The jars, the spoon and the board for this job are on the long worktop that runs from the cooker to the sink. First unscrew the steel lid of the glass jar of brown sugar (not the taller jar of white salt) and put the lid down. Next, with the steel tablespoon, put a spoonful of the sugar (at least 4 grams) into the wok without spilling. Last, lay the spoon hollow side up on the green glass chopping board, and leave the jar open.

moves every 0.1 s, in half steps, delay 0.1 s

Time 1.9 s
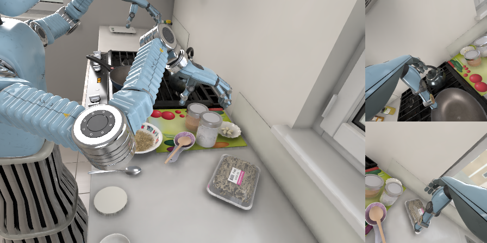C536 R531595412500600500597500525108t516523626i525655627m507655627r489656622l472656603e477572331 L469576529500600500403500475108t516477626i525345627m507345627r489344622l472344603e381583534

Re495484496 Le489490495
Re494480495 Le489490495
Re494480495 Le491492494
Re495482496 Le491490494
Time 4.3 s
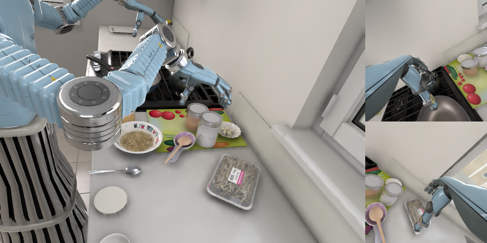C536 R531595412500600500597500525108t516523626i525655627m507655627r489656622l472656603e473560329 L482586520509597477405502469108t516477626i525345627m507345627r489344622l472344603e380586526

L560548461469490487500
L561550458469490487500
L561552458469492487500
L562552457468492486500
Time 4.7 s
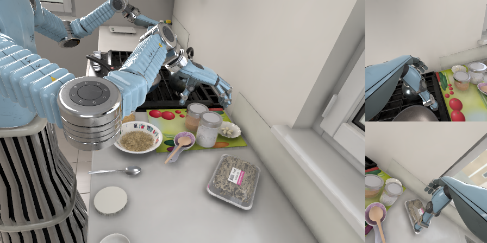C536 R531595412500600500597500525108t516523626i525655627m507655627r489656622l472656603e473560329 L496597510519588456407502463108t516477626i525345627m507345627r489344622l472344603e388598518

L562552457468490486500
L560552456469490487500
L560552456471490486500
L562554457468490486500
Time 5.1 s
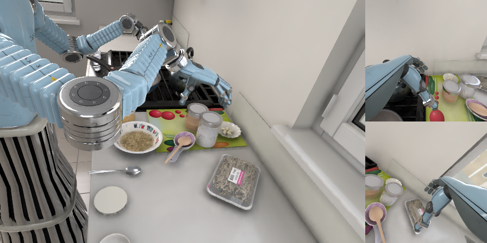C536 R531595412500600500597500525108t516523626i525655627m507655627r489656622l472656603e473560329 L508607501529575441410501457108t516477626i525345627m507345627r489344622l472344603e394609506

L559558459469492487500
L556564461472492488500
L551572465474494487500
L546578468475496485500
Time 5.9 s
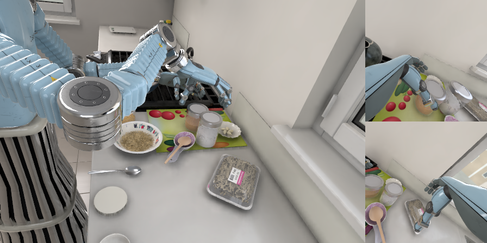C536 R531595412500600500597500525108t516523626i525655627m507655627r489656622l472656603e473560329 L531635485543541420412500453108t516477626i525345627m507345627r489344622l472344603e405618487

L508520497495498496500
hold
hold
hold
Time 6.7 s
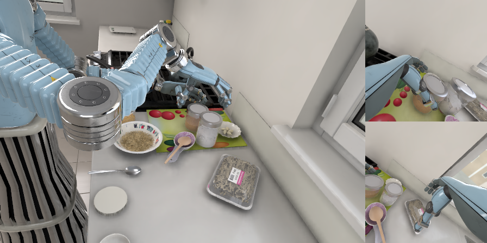C536 R531595412500600500597500525108t516523626i525655627m507655627r489656622l472656603e473560329 L534643482544539419412500452108t516477626i525345627m507345627r489344622l472344603e408619483

L518552473
L516548477
L512538482
L509530484
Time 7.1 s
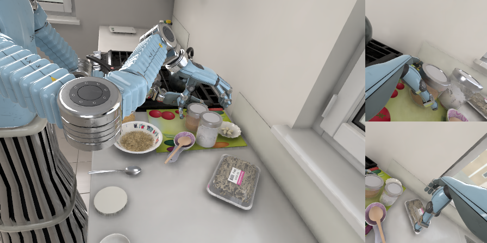C536 R531595412500600500597500525108t516523626i525655627m507655627r489656622l472656603e473560329 L537653476544539419412500452108t516477626i525345627m507345627r489344622l472344603e414618477

L506520488
L504514492
hold
hold
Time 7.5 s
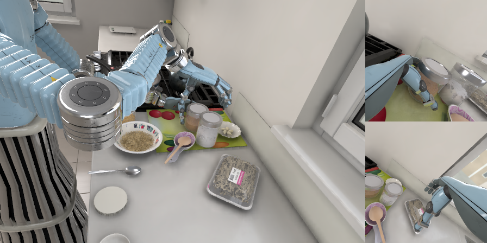C536 R531595412500600500597500525108t516523626i525655627m507655627r489656622l472656603e473560329 L538656475544539419412500452108t516477626i525345627m507345627r489344622l472344603e417617474

hold
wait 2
Lt500495500i500505500m500505500r500505500l500503502
hold
Lt500495500i500505500m500505500r500505500l500503502
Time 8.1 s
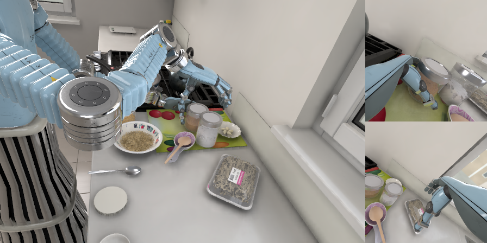C536 R531595412500600500597500525108t516523626i525655627m507655627r489656622l472656603e473560329 L538656475544540419412500452107t516473626i525350627m506349627r489349622l472347605e417617475

Lt500496501i500505500m500505500r500505500l500506501
Lt500496502i500505500m500505500r500505500l500506501
Lt500496500i500505500m500505500r500505500l500505500
Lt500494499i500501500m500500501r500505500l500504499
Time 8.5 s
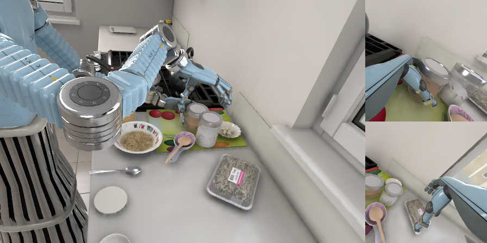C536 R531595412500600500597500525108t516523626i525655627m507655627r489656622l472656603e473560329 L538656475544540419412500452097t516468627i525355627m506354627r489355622l472354606e417617475

Lt500495499i500499500m500499500r500505500l500504500
Lr500505500l500505500
Lr500501500l500505500
Lt500496501i500503500m500501500l500498500
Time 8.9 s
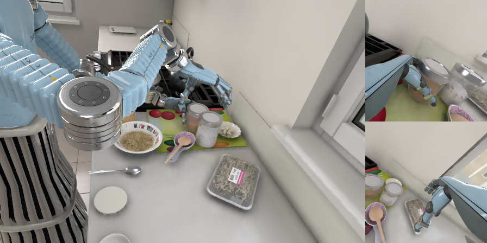C536 R531595412500600500597500525108t516523626i525655627m507655627r489656622l472656603e473560329 L538656475544540419412500452102t516469626i525351627m506350627r489354621l473361606e417617474

Lt500491503i500509502m500505501
L500500500t500485504i499514503m500508501r500505502
Lt500485502i499513503m500508501
Lt500487502i499513502r500505501
Lm500508501
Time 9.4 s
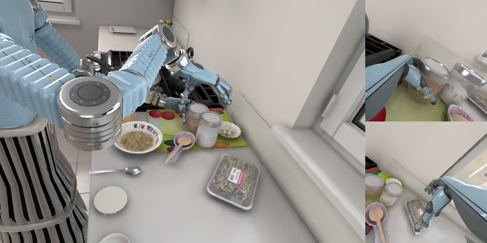C536 R531595412500600500597500525108t516523626i525655627m507655627r489656622l472656603e473560329 L538656475544539419412500452095t516464629i525354627m506352627r488355622l472356606e417617474

hold
L500500500
hold
Rt501507502i501510495m500509497r499508497
hold
Ri501510495r499507497
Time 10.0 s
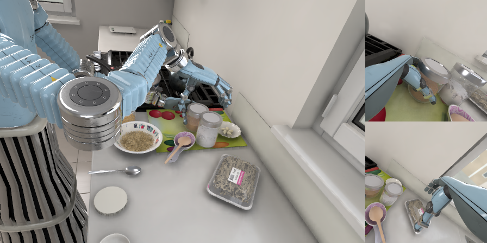C536 R531595412500600500597500525108t517528628i526663624m507662625r488662620l472656603e473560329 L538656475544540419412500452094t515464629i525354627m506353627r489355622l472356606e417617474

Rt501505501i500508496m499505500r499505498
Rt500504501i500506497
Rt500505501i500505497m500503500r500503499
Rt501506501i500504498m500504500r500503500
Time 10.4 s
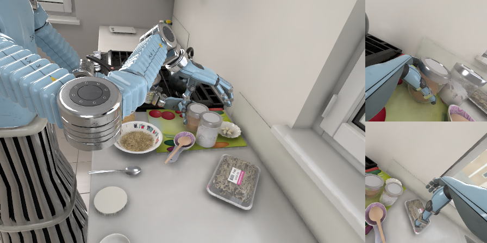C536 R531595412500600500597500525108t517533629i526671620m506667625r487667618l472656603e473560329 L538656475544540419412500452094t515464629i525354627m506353627r489355622l472356606e417617474

Rr500503500
Rt501505500m500504499r500503500
Rt500504500i500501500m500504500r500502499
Rt500504500
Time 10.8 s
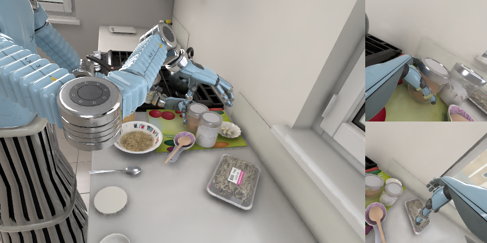C536 R531595412500600500597500525108t518538629i526674618m506671624r487670618l472656603e473560329 L538656475544540419412500452094t515464629i525354627m506353627r489355622l472356606e417617474

Rt500505500m500503500
Rm500503499
Rt501504499
Rt501503499 Le499492520
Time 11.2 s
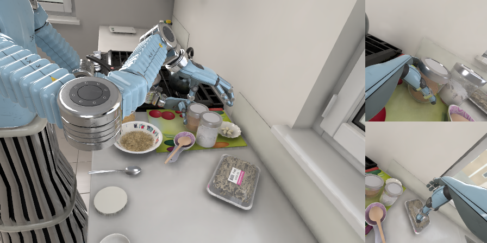C536 R531595412500600500597500525108t518543629i526674618m506676624r487671617l472656603e473560329 L538656475544540419412500452094t515464629i525354627m506353627r489355622l472356606e417617474

Le497490534
Rt500500499 Le497490534
Le497490531
Le499490527
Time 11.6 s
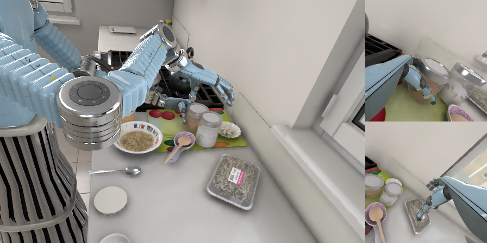C536 R531595412500600500597500525108t519544628i526674618m506676624r487671617l472656603e473559329 L538656475544540419412500452094t515464629i525355627m506353627r489355622l472356606e416615481

Le501490526
hold
R490496507500498500500 L499488503
R480494516500494500500 L498474504
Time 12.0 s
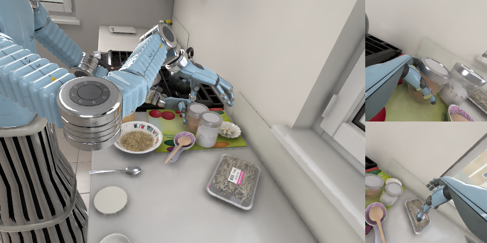C536 R531594412500600500597500525108t519544628i526674618m506676624r487671617l472656603e473559330 L538656475544540419412500452094t515464629i525355627m506353627r488355622l472356606e415613485

R467490533500490500500 L491450504
R453488545500488500500 L481432501500498500500t502489501
R443484554498484501500 L460428489499492498500e471432613
R438484558498482501500 L438434475499486498500i499513503r500504501e467428600
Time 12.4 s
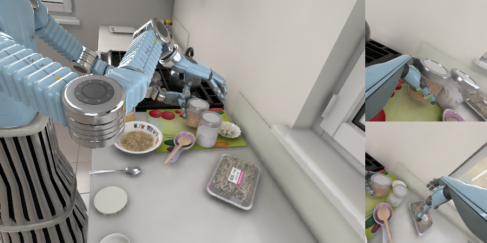C536 R522592422500600500594500534108t519544628i526674618m506676624r487671617l472656603e475559334 L534643475547539421414501449093t516464629i525354627m506354627r488357622l472356606e410604504

R439484557501482502500 L426448456498480501500e470450565
R442486553499484503500 L427452441498474501500e476482529
R447496554498486501500 L435456428499470498500e485516493
R454508554500488500500 L444460422501468497500e494548460
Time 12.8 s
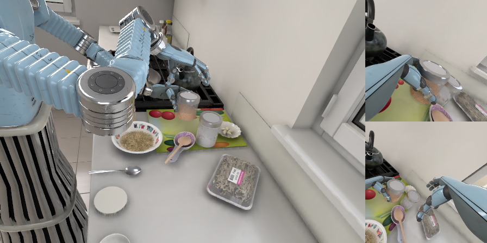C536 R509590434499600499589501546108t519544628i526674618m506676624r487671617l472656603e478559342 L519633464562540433427499432094t516465629i524354628m506355627r488358623l472356606e405599512

R467528550501492502500 L447462420499466498500
R480542541501496502500 L448460422499466498500
R488540528 L458466436500474500500
R493528517 L474476455500482500500
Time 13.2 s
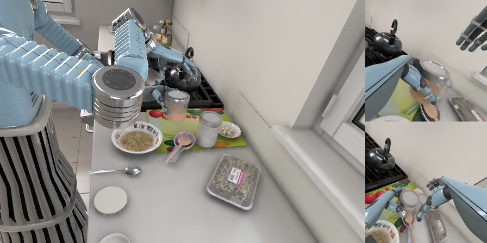C536 R504596443498600499587502549108t519544628i526674618m506676624r487671617l472656603e479564350 L509627451576540448444499417094t516465629i524354628m506355627r488358623l472356606e406612497

R497516509 L488486476501490497500
hold
hold
hold
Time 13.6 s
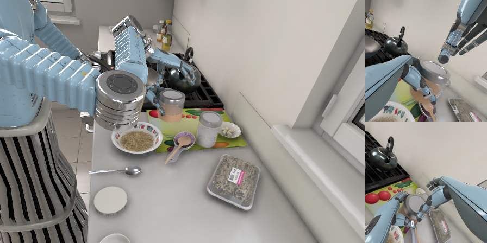C536 R504599445498600499587502549108t519544628i526674618m506676624r487671617l472656603e479565351 L507625447579540454449500414094t516465629i524354628m506355627r488358623l472356606e407614493

hold
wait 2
R497498499 L499494498
hold
hold
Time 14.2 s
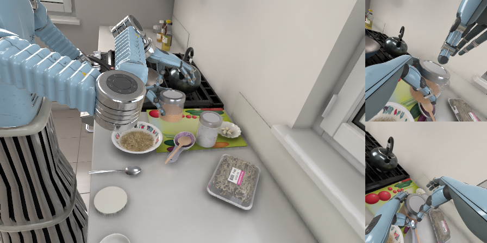C536 R503599444498600499587502549108t519544628i526674618m506676624r487671617l472656603e479565351 L507625447579540453449500414094t516465629i524354628m506355627r488358623l472356606e407614493

hold
R500508500 L498494501506500501500
R500518500 L498490504511500502500
R497532499 L498490504514500503500
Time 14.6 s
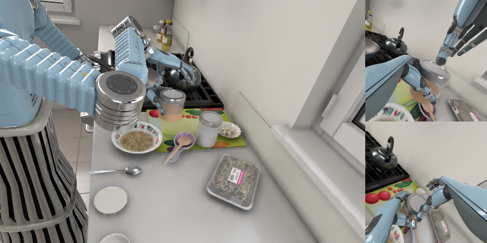C536 R504601445498600499587502549108t519544628i526674618m506676624r487671617l472656603e479566351 L507624447579542455449503414094t516465629i524354628m506355627r488358623l472356606e407613493

R497540499 L498490501514500503500
R499536498e495514496
R499528498 Lt500488501i500514502m500505501r501502500
R497520499 L498498501
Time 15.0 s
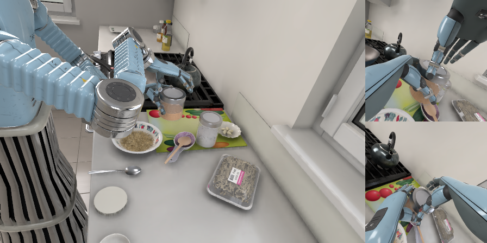C536 R503609444498600499587502549108t519544628i526674618m506676624r487671617l472656603e478570350 L507623447578546458449508414094t516465629i524354627m506354627r488358623l472356606e408613493

R498512501
hold
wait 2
Rt501509500i500491506m501490505r501491505
Rt501510502i501491506r501490505
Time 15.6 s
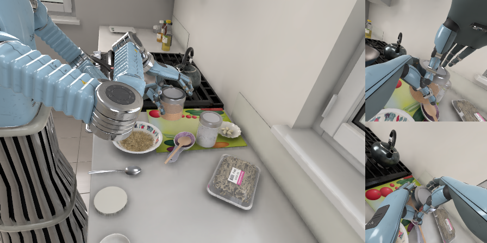C536 R503610445498600499587502549108t519544628i526674618m506676624r487671618l472656603e477571350 L507623448578546458449507414095t515465629i525354627m506354628r489358622l472356606e408613494

Rt502516501i503490506m502490505r500490505
Rt502516500i505490505m501489504r500490504
Rt502516499i505490505m502489504r500490504
Rt501516498i505490505r500490504
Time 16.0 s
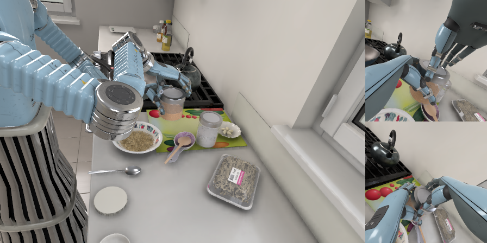C536 R504610445499600499587502549092t521558630i530666623m508666629r488659623l472656603e477571350 L507623448578546458449507414095t515465629i525354627m506354628r489358622l472356606e408613493

Rt501516497i504489505m501489504r501490504
Rr501490504
hold
Rr501491503
hold
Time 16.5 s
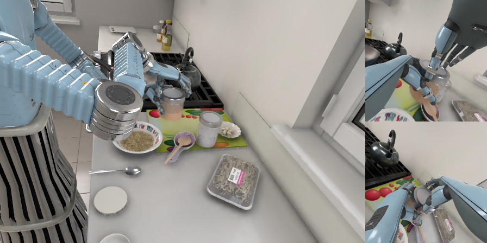C536 R504610445499600500587501549090t522558630i535664624m509665629r487657625l472656603e477571350 L507623448578546458449507414095t515465629i525354627m506354628r489358622l472356606e408613494

hold
R496500498498494501500 L500498500500504500500
R498500497498488501500 L501498502500510500500
R498498497501480502500 L502498503502518499500
R499498496501472502500 L503498505502526499500
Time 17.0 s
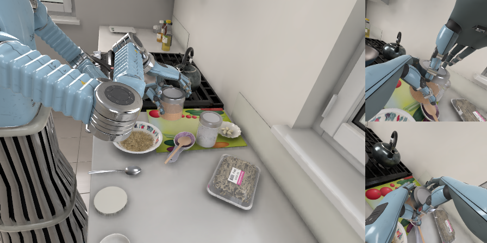C536 R504610444499600500584501555089t525559630i535664624m507665629r486656625l472656603e477571347 L507623448576546453444507417095t516466629i524354627m506354627r489358622l472356606e407611497

R499500496498464501500 L503498505500532500500
R499500496498460501500 L503498505500536500500
R499498496499458503500 L503496508500538500500
R501498494501458502500 L503496508500538500500
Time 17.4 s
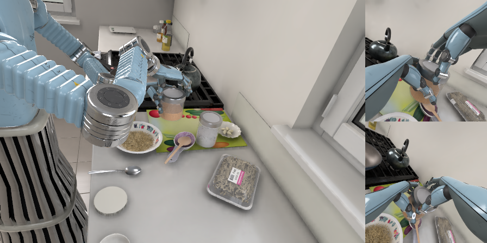C536 R505610443499600498570502571089t524559630i536664624m507665629r486656625l472656603e476567340 L507624448565546439429507430095t516466629i524354627m506354627r489358622l472356606e403604508

R501498494500460500500 L505496507500536500500
R502498496500462500500 L503496505500534500500
R501498497499462503500 L506496505502534499500
R499498498499462503500e504468495 L507496503502536499500
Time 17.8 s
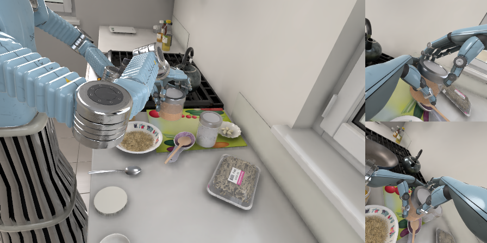C536 R507610442500600498546502589089t524559630i533664624m507665629r486657625l472656603e475562335 L507623448546545423413507452095t517466629i524354627m506354628r489358622l472356606e401595517

R498498501498462501500 L507496503503536501500
R500498500498460501500 L507496503503534501500e512456524
R501498502498460501500 L507496503504534499500
R501498502498460501500 L507496503504534499500e512474511
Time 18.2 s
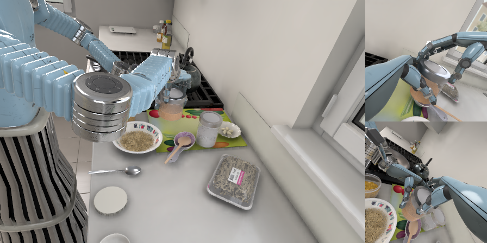C536 R508610441500600499524501597089t524559630i535664624m506664629r486656625l472656603e476559335 L507623449529544415404507471095t516466629i524354627m506354628r489358622l472356606e401588521

R499498503498460501500 L506496501503536501500
R499498503498460501500 L506496501504536499500
R499500503498460501500 L504498499504536499500
R501498502498460501500 L507498500504536499500e519516482
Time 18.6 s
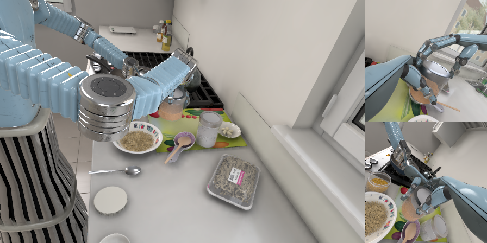C536 R509610442501600499498501600089t524559630i536664624m507665629r486656625l472656603e477563340 L508623449508544411400508495095t516466629i524354627m506354628r489358622l472356606e402589520

R502498503498460501500 L507498500504534499500
R502498503497462499500 L506498501503534501500
R503496505497462499500 L506498501503534501500
R503494505498462501500 L507496500502534499500
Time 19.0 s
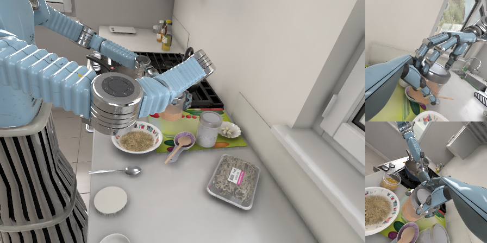C536 R510610442501600499467502595089t523558630i536663625m508665629r487656625l472656603e479565351 L508623449482546413403508524095t515465629i525354627m506354628r489358622l472356606e409592515

R502494503500464500500 L507498500500532500500
R502494503500464500500 L507498500501532502500t501487502i500513503m501505501r499503500
R502490503500466500500 L506498498501530502500
R503486505500470500500 L506498498500526500500
